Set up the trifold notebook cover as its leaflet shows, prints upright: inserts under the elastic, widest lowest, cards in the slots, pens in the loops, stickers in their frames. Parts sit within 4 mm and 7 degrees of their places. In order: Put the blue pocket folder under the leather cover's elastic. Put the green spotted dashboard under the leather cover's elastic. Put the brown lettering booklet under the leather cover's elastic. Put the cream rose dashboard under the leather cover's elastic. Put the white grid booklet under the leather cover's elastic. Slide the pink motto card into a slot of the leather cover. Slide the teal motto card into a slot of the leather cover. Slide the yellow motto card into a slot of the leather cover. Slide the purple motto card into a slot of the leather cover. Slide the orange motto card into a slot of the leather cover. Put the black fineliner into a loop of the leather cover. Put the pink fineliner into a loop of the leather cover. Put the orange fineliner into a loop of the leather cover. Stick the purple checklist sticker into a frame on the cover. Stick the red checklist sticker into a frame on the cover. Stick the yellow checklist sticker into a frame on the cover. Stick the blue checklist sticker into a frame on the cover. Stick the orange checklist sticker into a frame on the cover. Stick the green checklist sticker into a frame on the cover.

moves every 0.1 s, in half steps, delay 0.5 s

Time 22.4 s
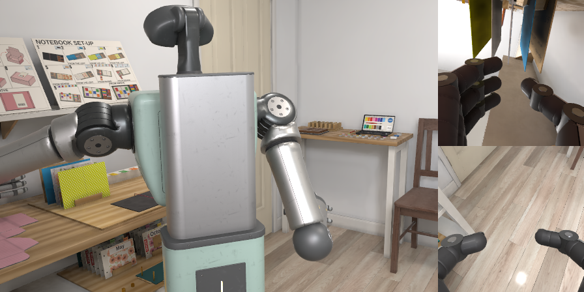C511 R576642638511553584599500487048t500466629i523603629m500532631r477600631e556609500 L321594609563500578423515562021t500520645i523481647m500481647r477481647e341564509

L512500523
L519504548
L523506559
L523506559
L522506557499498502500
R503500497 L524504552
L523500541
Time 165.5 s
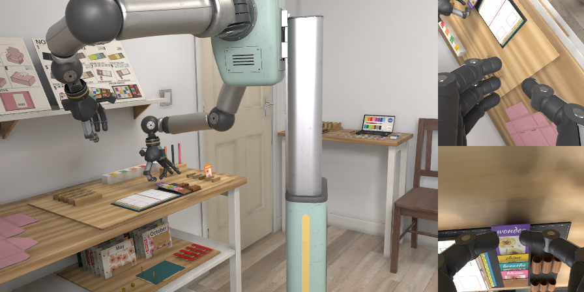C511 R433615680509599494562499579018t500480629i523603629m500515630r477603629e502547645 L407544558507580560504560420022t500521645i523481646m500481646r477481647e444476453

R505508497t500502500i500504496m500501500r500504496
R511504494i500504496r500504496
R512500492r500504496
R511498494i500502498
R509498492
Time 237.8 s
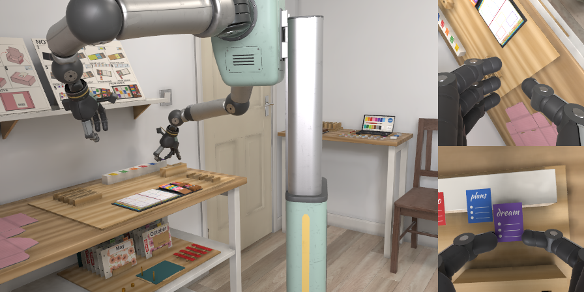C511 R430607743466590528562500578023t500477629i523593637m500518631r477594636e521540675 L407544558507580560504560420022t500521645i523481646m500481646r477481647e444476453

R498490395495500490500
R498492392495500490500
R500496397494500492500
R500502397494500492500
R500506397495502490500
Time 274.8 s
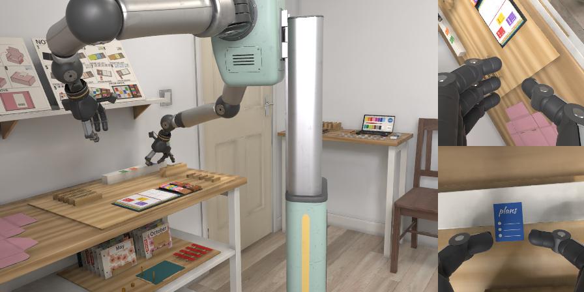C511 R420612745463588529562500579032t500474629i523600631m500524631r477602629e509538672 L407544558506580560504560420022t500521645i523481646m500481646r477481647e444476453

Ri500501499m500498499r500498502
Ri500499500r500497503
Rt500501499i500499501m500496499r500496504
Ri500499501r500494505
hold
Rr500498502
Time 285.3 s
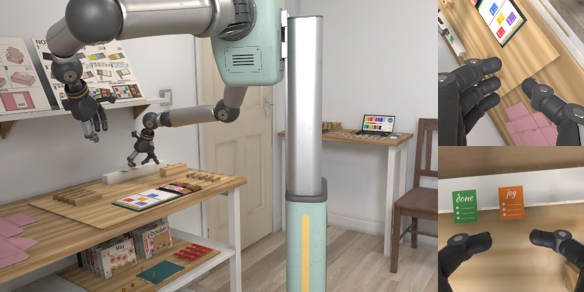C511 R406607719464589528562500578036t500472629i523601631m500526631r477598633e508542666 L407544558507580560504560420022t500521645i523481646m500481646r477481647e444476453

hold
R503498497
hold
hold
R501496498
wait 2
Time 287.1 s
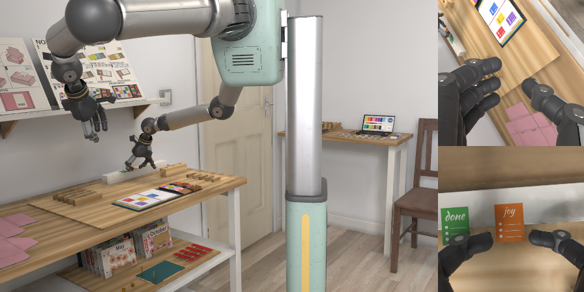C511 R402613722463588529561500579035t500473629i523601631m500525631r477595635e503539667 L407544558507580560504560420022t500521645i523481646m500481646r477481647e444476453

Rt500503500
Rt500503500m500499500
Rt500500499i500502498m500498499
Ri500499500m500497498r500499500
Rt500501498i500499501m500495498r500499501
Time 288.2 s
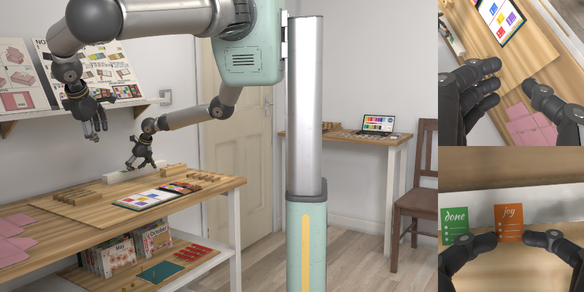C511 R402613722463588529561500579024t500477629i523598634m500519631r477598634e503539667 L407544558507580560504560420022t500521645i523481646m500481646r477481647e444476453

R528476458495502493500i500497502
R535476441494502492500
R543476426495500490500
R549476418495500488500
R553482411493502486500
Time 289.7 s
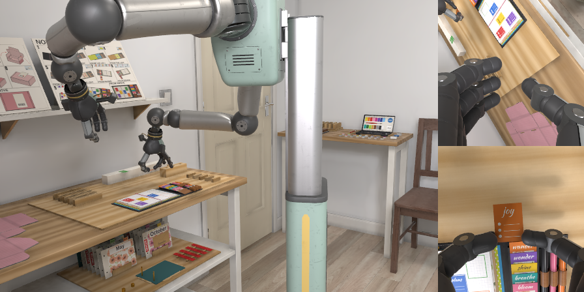C511 R430605674485597518563495578023t500477629i523594636m500518631r477593637e526553643 L407544558507580560504560420022t500521645i523481646m500481646r477481647e443476453

R541518435494500489500e515502473
R532514451495500493500e508502478
R519508469497500495500e503500487
R513506482e501500493
R507502492
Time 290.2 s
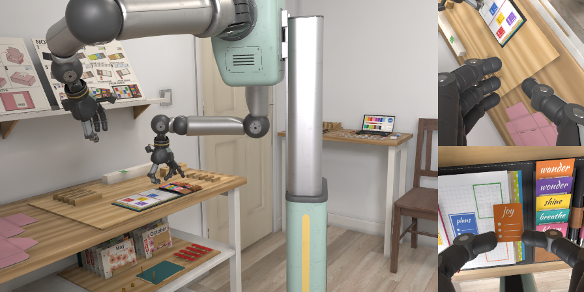C511 R444611650498599511563492578023t500477629i523594636m500518631r477593637e535554636 L407544558507580560504560420022t500521645i523481646m500481646r477481647e443476453

hold
hold
hold
hold
hold
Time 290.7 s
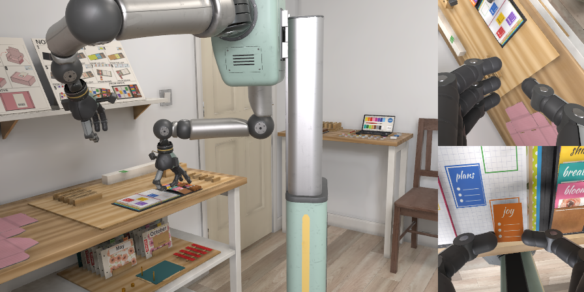C511 R449614641502600509562491578023t500477629i523594636m500518631r477593637e538554633 L407544558507580560504560420022t500521645i523481646m500481646r477481647e443476453

R502500504
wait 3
R500506500
R500514497
R500516497
R501512498
R503508500
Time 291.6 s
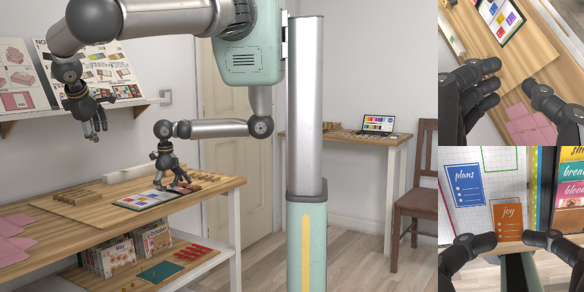C511 R449614642502600509562492578023t500477629i523594636m500518631r477593637e537554633 L407544558507580560504560420022t500521645i523481646m500481646r477481647e443476453

R504508501
R506510500
R506508500t500501500
R503504500m500499500
Rt500499500m500501500
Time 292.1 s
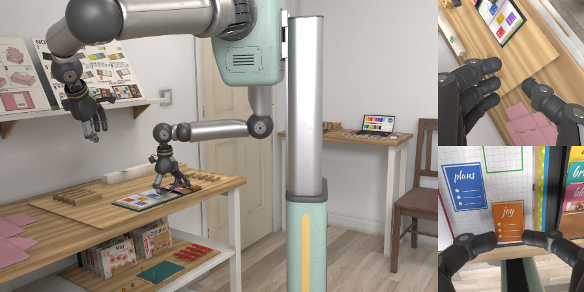C511 R449617641502600509562491578023t500477629i523594636m500518631r477593637e537554635 L407544558507580560504560420022t500521645i523481646m500481646r477481647e443476453

hold
Rt500498500m500502500
Rt500496500i500504497m500505500r500504497
Ri500506495m500506500r500507495
Rt500498500i500507495r500508494
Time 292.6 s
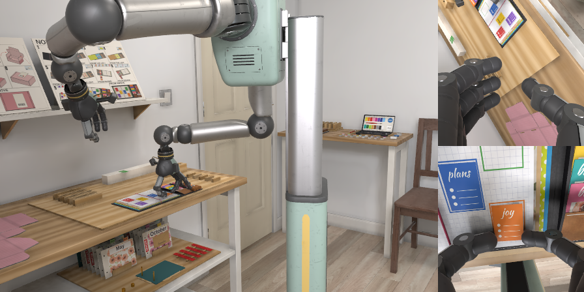C511 R449619641502600509562492578024t500477629i523594636m500518631r477593637e537554635 L407544558507580560504560420022t500521645i523481646m500481646r477481647e443476453

Ri500506496
Rr500503497
Ri500501499
Rm500500499
Ri500502498r500503497
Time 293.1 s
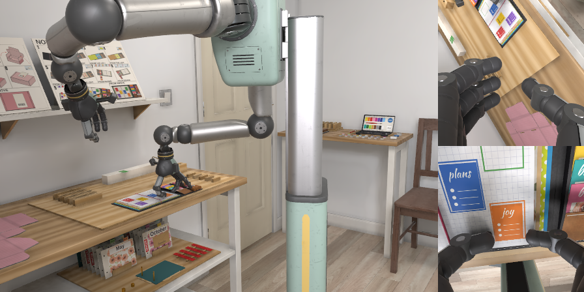C511 R449619641502600509562492578033t500474629i523599632m500524631r477599632e537554635 L407544558507580560504560420022t500521645i523481646m500481646r477481647e443476453

R503492503r500503498
R503486505
R505490515503502500500i500503497r500503497
R507496525506502500500
R508498531507500501500r500501499
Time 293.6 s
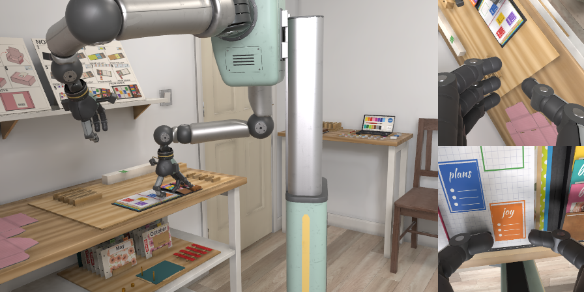C511 R449619641502600509562492578034t500473629i523601631m500525630r477599632e537554635 L407544558507580560504560420022t500521645i523481646m500481646r477481647e443476453

R506500529
R504500517503500500500
hold
hold
hold
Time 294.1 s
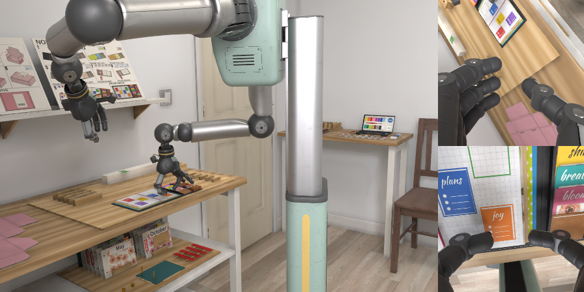C511 R450617646502599512563489577034t500473629i523601631m500525630r477603629e539553638 L407544558507580560504560420022t500521645i523481646m500481646r477481647e443476453

R503504500
R503510500
R502510501
R502506501
R502504501
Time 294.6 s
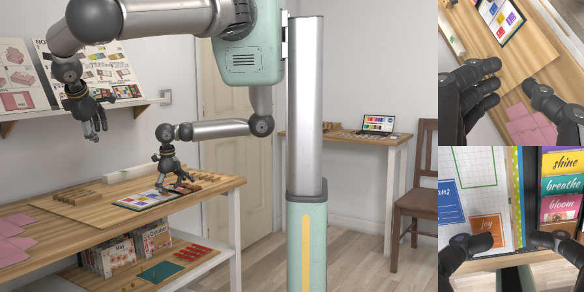C511 R450617648502599514563488577034t500473629i523601631m500525630r477603629e539553639 L407544558507580560504560420022t500521645i523481646m500481646r477481647e443476453

R503506500
hold
Rt500500501
hold
hold
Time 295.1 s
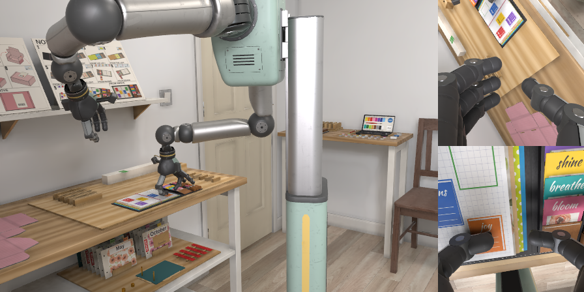C511 R450619648502599514563488577033t500474629i523601631m500525630r477603629e539553639 L407544558507580560504560420022t500521645i523481646m500481646r477481647e443476453

R499496507502498501500t500497502m500501500
R494486513
R482476527503500505500
R469466539505500510500t500499500
R457460553505500512500
R450458560505498515500
R444460568505498515500
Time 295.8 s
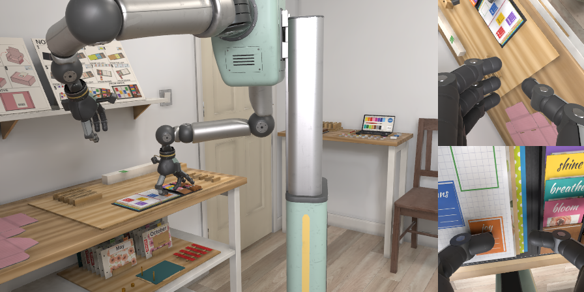C511 R449618649501599514562488578035t500473629i523601631m500525630r477603629e538553640 L407544558507580560504560420022t500521645i523481646m500481646r477481647e443476453

R437464575507498517500
R436472577507498517500
R435480578507498517500
R433490577505500515500e452484546
R435496578507500514500
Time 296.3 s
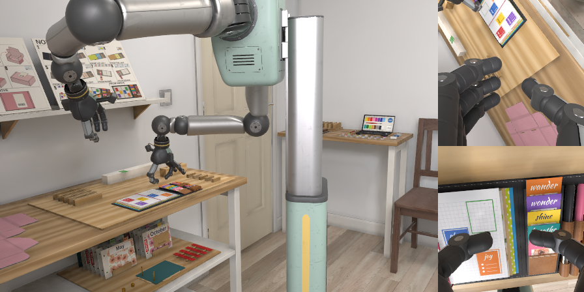C511 R436608663490598519563492578036t500472629i523601631m500526630r477603629e532553644 L407544558507580560504560420022t500521645i523481646m500481646r477481647e443476453

R433502580507498514500
R433506577505498515500
R433508577505498515500
R435510576507500514500
R449508562505500510500
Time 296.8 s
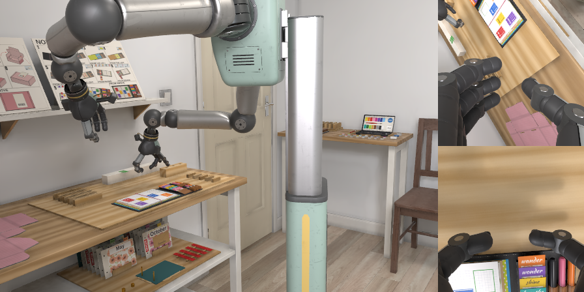C511 R418604684476594524563496578036t500472629i523601631m500526630r477603629e520549654 L407544558506580560504560420022t500521645i523481646m500481646r477481647e443476453

R465506541503498508500
R478502526
R488500516502500504500
R495498509
hold
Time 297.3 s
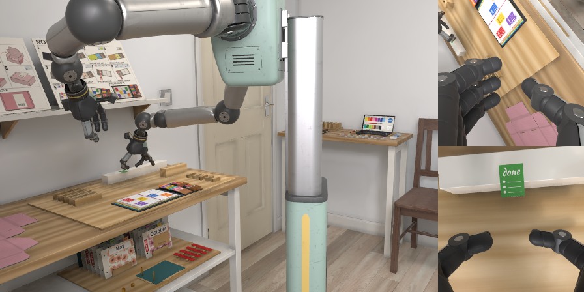C511 R400607705466590528562499578036t500472629i523601631m500526630r477603629e506542663 L407544558506580560504560420022t500521645i523481646m500481646r477481647e444476453

hold
hold
hold
hold
R503498497
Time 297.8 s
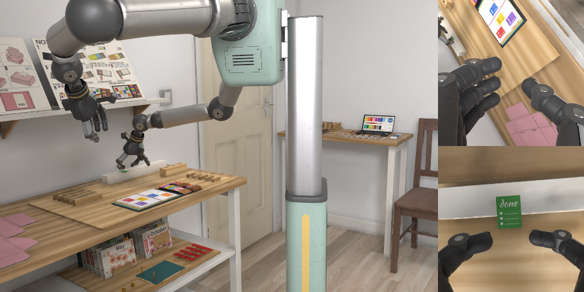C511 R396607709463588529562500579036t500472629i523601631m500526630r477603629e502540665 L407544558507580560504560420022t500521645i523481646m500481646r477481647e444476453

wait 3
R495514506t500501500
R490530512500502500500
R491526511m500499500
R496516505
hold
R503500500
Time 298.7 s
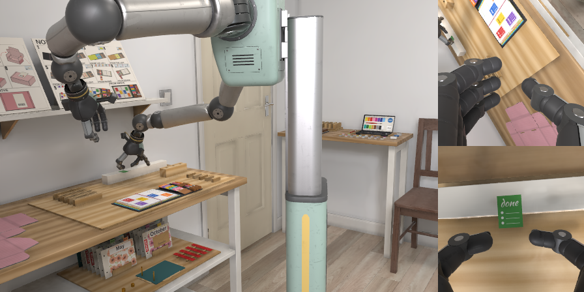C511 R395609709463588529562500579036t500472629i523601631m500526630r477603629e501540665 L407544558506580560504560420022t500521645i523481646m500481646r477481647e444476453

Rt500501500i500502498m500499501
Rt500505500m500495501
Rm500495500
Rm500495500
Rt500503500m500496500
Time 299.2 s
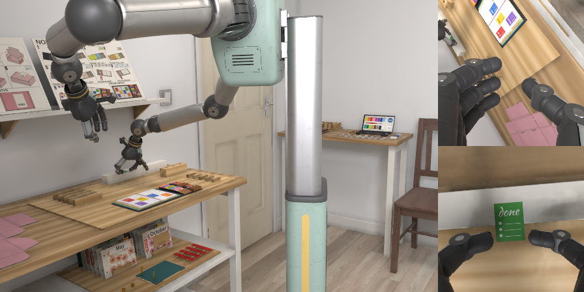C511 R394613711463588529562500578034t500473629i523601631m500525630r477603629e498538665 L407544558507580560504560420022t500521645i523481646m500481646r477481647e444476453

Rt500498499m500499499
Rt500499499i500501499m500498499r500497503
R503498500i500499500r500494505
Rt500501499i500499501m500497499
Rm500497499
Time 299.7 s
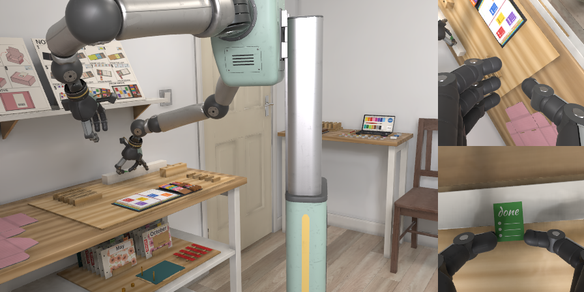C511 R393613711463588529562500578024t500478630i523600632m500519631r477603629e498538665 L407544558507580560504560420022t500521645i523481646m500481646r477481647e444476453

Rt500502500i500501499r500496503
Re496494507
R505490497r500497502
R509480492i500498501m500497499
R518474476498500496500i500497502
R531472458495500490500i500496503
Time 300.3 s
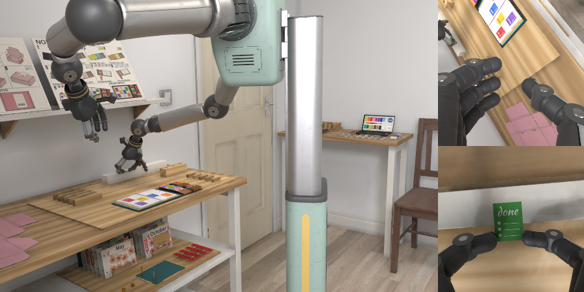C511 R394613711463588529562500578024t500477628i523598634m500518630r477597634e498538665 L407544558507580560504560420022t500521645i523481646m500481646r477481647e444476453

R543472442492500488500
R550474433493502486500
R557480422493502483500
R561488415490500481500
R562498413489502482500
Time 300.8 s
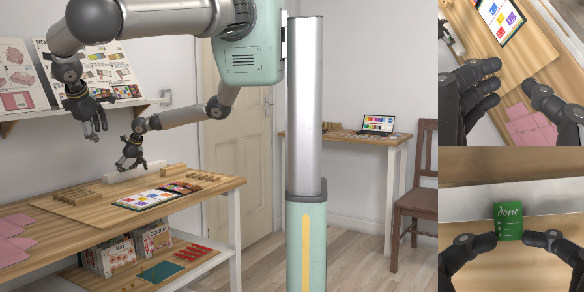C511 R396609707465589528562499578024t500477629i523595635m500518630r477593636e503541664 L407544558507580560504560420022t500521645i523481646m500481646r477481647e444476453

R562508413489502482500
R562516413490500481500
R561522415490500481500
R561528415490502481500
R558528418492502482500
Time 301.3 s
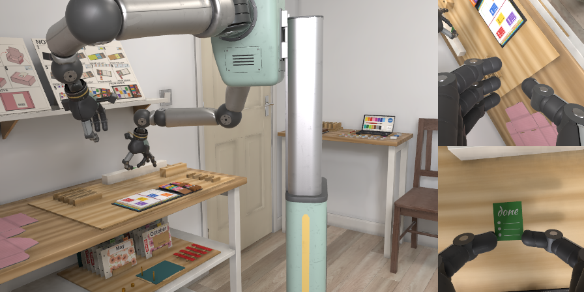C511 R411604686479595522563496578024t500477629i523593637m500518630r477593636e512548652 L407544558507580560504560420022t500521645i523481646m500481646r477481647e444476453

R548524433493500486500
R535518454494500489500
R524512473495502493500
R514508483
R507502492498500499500
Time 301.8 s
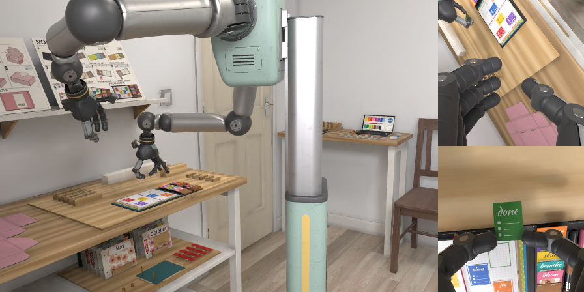C511 R428610663495599513563493577024t500477629i523593637m500518630r477593636e520552640 L407544558507580560504560420022t500521645i523481646m500481646r477481647e443476453

hold
hold
hold
hold
hold
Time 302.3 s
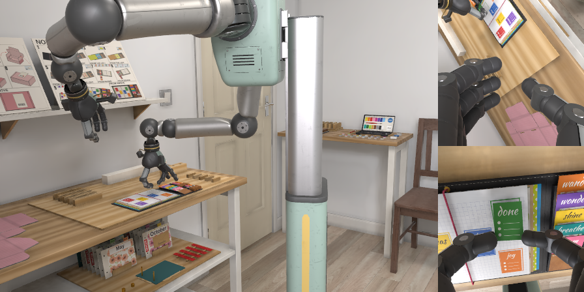C511 R435614653502600510563491577023t500477629i523593637m500518630r477593636e523553637 L407544558507580560504560420022t500521645i523481646m500481646r477481647e443476453

R503500503
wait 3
R502508501
R502516501
R503516500
R503512500
R504512501
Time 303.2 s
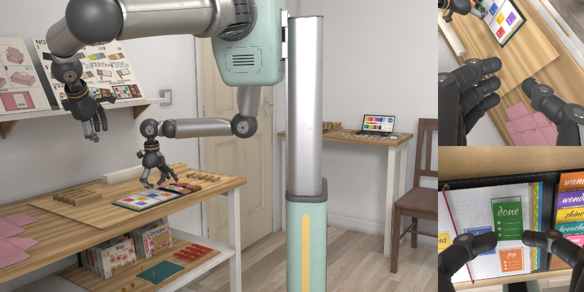C511 R435614653503600509563491578023t500477629i523593637m500518630r477593636e523553637 L407544558507580560504560420022t500521645i523481646m500481646r477481647e443476453

R504510501t500502499m500498500
R504506501t500501500m500499500
Rt500499500m500501500
hold
Rt500498500
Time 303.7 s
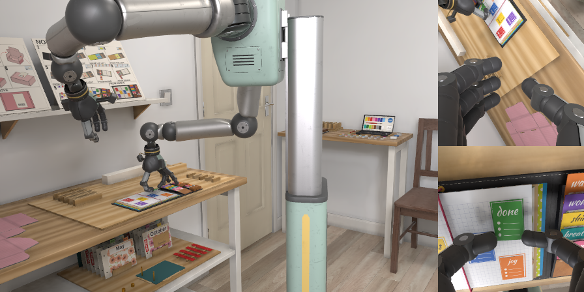C511 R435618653503600509563491578024t500477629i523593637m500518630r477593636e523553638 L407544558507580560504560420022t500521645i523481646m500481646r477481647e443476453

Rt500496500i500504497m500505500r500504497
Rt500497500i500507495m500505500r500507495
Rt500498500i500508494m500505500r500507494
Ri500506495r500505496
Rr500503497
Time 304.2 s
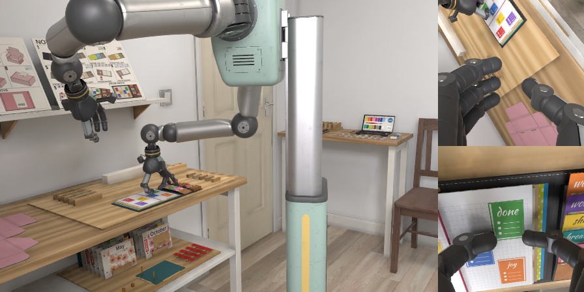C511 R435619653503600509563491578025t500476629i523593637m500519631r477593636e523553638 L407544558507580560504560420022t500521645i523481646m500481646r477481647e443476453

hold
Ri500502498
Rr500501499
R503492503
R503486505
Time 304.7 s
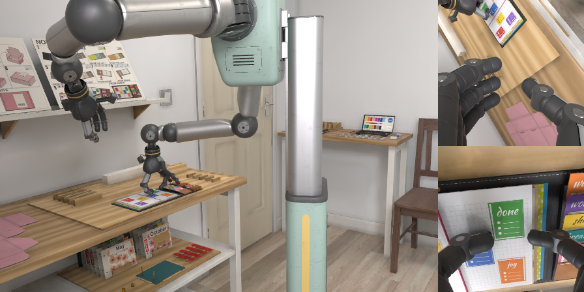C511 R435619653503600509563491578034t500473629i523601631m500525631r477602630e523553638 L407544558507580560504560420022t500521645i523481646m500481646r477481647e443476453

R504488514503498500500
R506496524506498500500
R506500529506500502500
R506500529504500501500
R504500520503500500500
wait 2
